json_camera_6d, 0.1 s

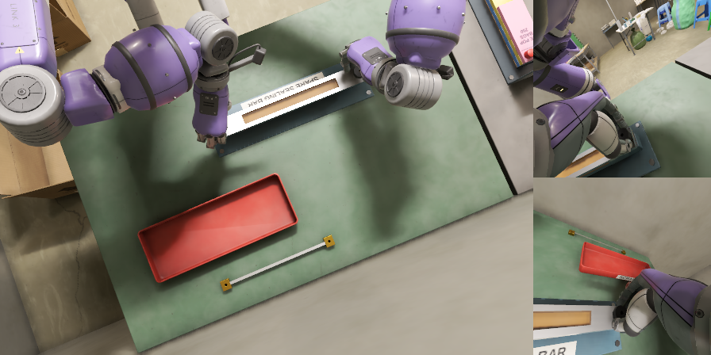R -94 -106 873, -1 9 100, -15 98 -9, 22, tips 15 27 124, 21 63 125, 4 65 125, -13 60 122. L 203 -229 886, -1 9 100, 45 89 -8, 20, tips 16 -29 124, 21 -64 124, 4 -65 124, -12 -63 122. Base. Camera 933, 1 -9 -100
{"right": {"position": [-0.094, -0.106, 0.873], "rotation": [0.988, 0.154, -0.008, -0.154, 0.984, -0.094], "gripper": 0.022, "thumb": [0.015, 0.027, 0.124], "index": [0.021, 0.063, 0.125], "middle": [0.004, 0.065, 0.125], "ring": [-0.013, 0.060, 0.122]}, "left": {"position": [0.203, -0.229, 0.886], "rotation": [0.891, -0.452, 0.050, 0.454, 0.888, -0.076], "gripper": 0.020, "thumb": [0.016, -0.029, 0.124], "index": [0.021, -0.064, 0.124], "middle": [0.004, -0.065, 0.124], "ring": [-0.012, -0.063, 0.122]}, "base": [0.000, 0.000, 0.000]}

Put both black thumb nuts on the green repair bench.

{"right": {"position": [-0.094, -0.106, 0.873], "rotation": [0.997, -0.081, 0.014, 0.082, 0.993, -0.085], "gripper": 0.007, "thumb": [0.016, 0.035, 0.123], "index": [0.021, 0.060, 0.124], "middle": [0.004, 0.064, 0.124], "ring": [-0.013, 0.060, 0.122]}, "left": {"position": [0.201, -0.231, 0.886], "rotation": [0.754, -0.653, 0.067, 0.657, 0.752, -0.062], "gripper": 0.006, "thumb": [0.016, -0.042, 0.120], "index": [0.021, -0.058, 0.123], "middle": [0.004, -0.063, 0.124], "ring": [-0.012, -0.063, 0.122]}, "base": [0.000, 0.000, 0.000]}
